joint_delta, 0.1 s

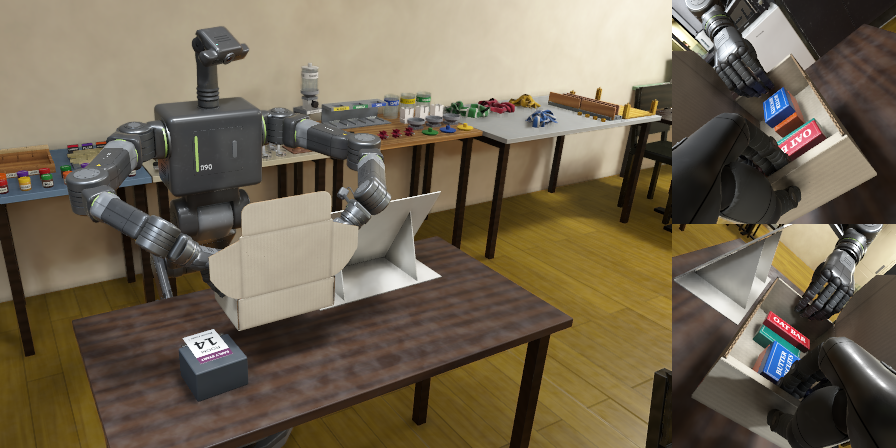R joints 88 35 -87 55 134 -73 -78, 586 -171 182, 0 21 -98, 1 98 21, 5, tips 15 36 124, 21 56 126, 5 57 125, -12 58 122, -28 60 109. L joints 90 26 -91 57 134 -64 -70, 586 65 183, 0 -21 -98, -1 98 -21, 5, tips 15 -36 124, 20 -55 125, 4 -56 126, -13 -58 121, -27 -60 109. Torso joints 273. Base. Camera 1763 -568 885, -79 46 -40, 49 87 3

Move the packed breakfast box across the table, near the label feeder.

R500499500498500501501495t501514495i500491496m499496498r500498499l500498499 L499500501497501500499495t501484495i500508497m500506498r500503499l500502499 B469446502
